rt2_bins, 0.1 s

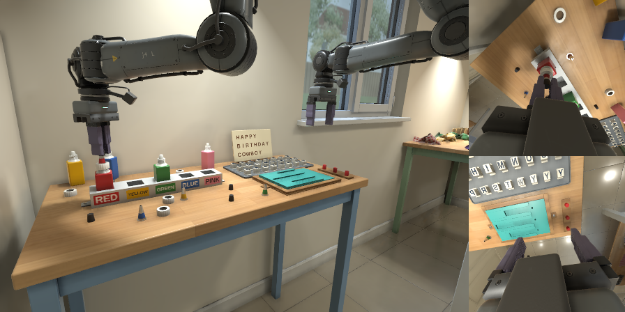R 219 -250 205, 0 0 -100, 0 -100 0, 94. L 331 455 144, 0 0 -100, 71 -71 0, 14. Base. Camera -357 476 269, 83 -51 -22, -52 -85 2

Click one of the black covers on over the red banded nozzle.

0 128 128 128 128 128 128 0 128 127 124 128 128 128 234 128 128 128
